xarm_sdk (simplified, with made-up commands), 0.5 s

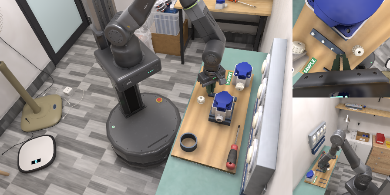R 444 210 847, 0 0 -100, -14 -99 0, 8. Base. Camera 1000 -320 1750, -60 23 -77, 52 84 -15
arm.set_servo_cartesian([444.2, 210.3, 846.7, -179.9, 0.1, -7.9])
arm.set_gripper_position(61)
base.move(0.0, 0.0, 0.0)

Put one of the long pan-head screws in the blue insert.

arm.set_servo_cartesian([486.6, 194.4, 930.9, -179.8, 0.1, -7.9])
arm.set_gripper_position(3)
base.move(0.0, 0.1, 0.0)
